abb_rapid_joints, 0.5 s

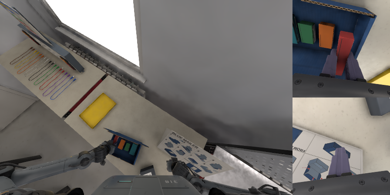R joints -20 54 -76 131 30 -73 52, 39 -178 156, 0 0 -100, 0 100 0, 0. L joints 4 67 -84 119 6 -46 63, 157 262 98, 23 -9 -97, 36 93 0, 23. Torso joints 710. Base. Head 0 69. Camera 216 0 967, 36 0 -93, 0 -100 0
T_ROB_R: MoveAbsJ [-20.4,53.6,-75.5,131.0,30.5,-73.1,52.1], vmax, fine, tool0;
T_ROB_R: g_MoveTo 0.0;
T_ROB_L: MoveAbsJ [3.7,66.8,-84.3,118.9,5.7,-46.5,62.8], vmax, fine, tool0;
T_ROB_L: g_MoveTo 23.0;
Set_torso [710.2];
Set_base [0.0,0.0,0.0];
Set_head [0.0,68.8];

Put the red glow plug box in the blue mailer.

T_ROB_R: g_MoveTo 0.3;
T_ROB_L: MoveAbsJ [2.6,59.1,-84.3,105.9,7.1,-41.0,61.6], vmax, fine, tool0;
T_ROB_L: g_MoveTo 0.4;
Set_base [0.1,0.0,0.0];
